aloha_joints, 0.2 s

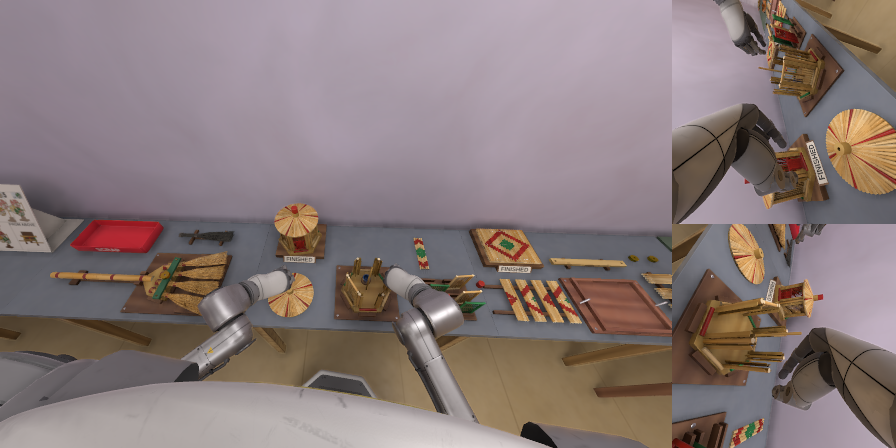R joints -13 13 -33 124 -5 -54 -44, 474 -150 185, 59 -30 -75, 44 90 -1, 4, tips 16 36 134, 17 65 135, 7 47 80, -11 43 71. L joints -19 38 -34 130 -3 -40 -29, 420 241 185, 61 27 -74, -40 92 -1, 25, tips 14 -22 134, 16 -80 135, 7 -47 80, -11 -43 71. Torso joints 943. Base. Camera 127 12 856, 63 9 -78, 14 -99 0
[-0.334, 0.662, -0.600, 2.261, -0.053, -0.700, -0.507, 0.24, 0.014, -0.022, 0.134, 0.016, -0.080, 0.135, 0.007, -0.047, 0.080, -0.011, -0.043, 0.071, -0.221, 0.231, -0.574, 2.160, -0.093, -0.946, -0.773, 0.04, 0.016, 0.036, 0.134, 0.017, 0.065, 0.135, 0.007, 0.047, 0.080, -0.011, 0.043, 0.071, 0.943, 0.000, 0.000, 0.000]

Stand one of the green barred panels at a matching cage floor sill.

[-0.334, 0.660, -0.600, 2.258, -0.054, -0.698, -0.508, 0.24, 0.014, -0.022, 0.134, 0.016, -0.079, 0.135, 0.007, -0.047, 0.080, -0.011, -0.043, 0.071, -0.235, 0.188, -0.562, 2.104, -0.283, -0.937, -0.609, 0.04, 0.016, 0.036, 0.134, 0.017, 0.065, 0.135, 0.007, 0.047, 0.080, -0.011, 0.043, 0.071, 0.943, 0.000, 0.000, 0.000]
